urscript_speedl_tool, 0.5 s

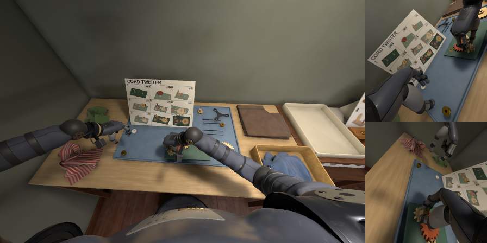R -62 620 281, -2 100 -1, -91 -1 41, 8, tips 15 34 125, 24 57 126, 6 57 125, -10 42 56, -22 42 51. L -305 546 312, 0 100 0, -55 0 -84, 42, tips 15 -18 124, 24 -75 126, 6 -75 125, -10 -40 66, -21 -39 60. Camera 690, 0 79 61, 100 0 0

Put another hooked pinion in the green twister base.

speedl(in_tool([-0.001, 0.000, 0.015, 0.00, 0.00, 0.00]), a=5) # right
rq_move(255) # right
set_thumb([0.000, 0.000, 0.000]) # right
set_index([0.000, 0.000, 0.000]) # right
set_middle([0.000, 0.000, 0.000]) # right
set_ring([0.000, 0.000, 0.000]) # right
set_little([0.000, 0.000, 0.000]) # right
speedl(in_tool([0.000, 0.000, 0.000, 0.00, 0.00, 0.00]), a=5) # left
rq_move(145) # left
set_thumb([0.000, 0.000, 0.000]) # left
set_index([0.000, 0.000, 0.000]) # left
set_middle([0.000, 0.000, 0.000]) # left
set_ring([0.000, 0.000, 0.000]) # left
set_little([0.000, 0.000, 0.000]) # left
